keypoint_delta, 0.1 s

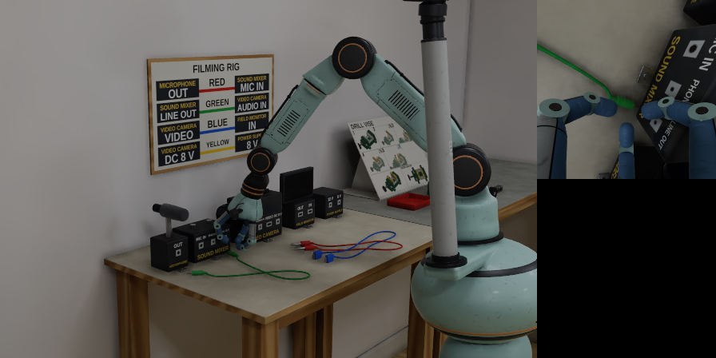R -90 570 1765, -30 95 7, -61 -25 75, 27, tips 0 -20 133, 17 18 134, -18 10 133. Base. Camera 603, 0 21 98, 100 0 0

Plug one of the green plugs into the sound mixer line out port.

R504507496499499501505502495t500500500i500499500m500500500 B500500500
